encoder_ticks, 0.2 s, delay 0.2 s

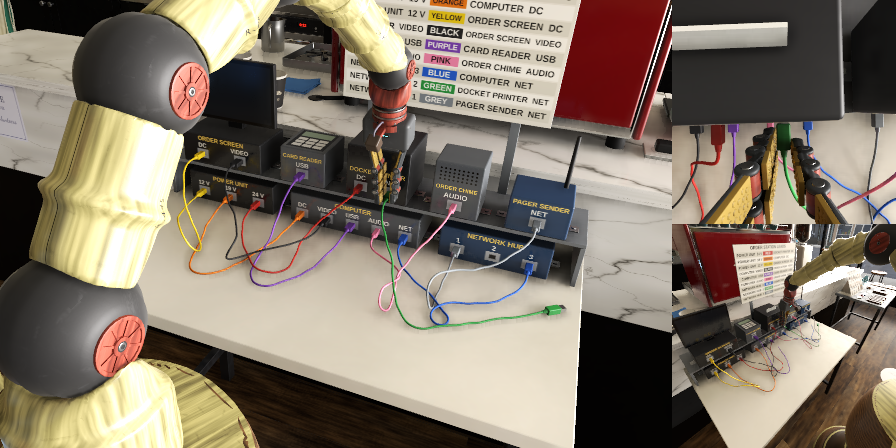R joints -17 33 23 68 2 45 -8, 746 225 145, 17 7 -98, 40 -92 0, 14. Torso joints 172. Base. Camera -83 -434 682, 62 60 -51, 71 -70 3
1856,2422,2312,2826,2068,2559,1961,14,172,0,0,2048

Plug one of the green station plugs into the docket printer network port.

1855,2447,2301,2799,2068,2568,1961,0,172,0,0,2048
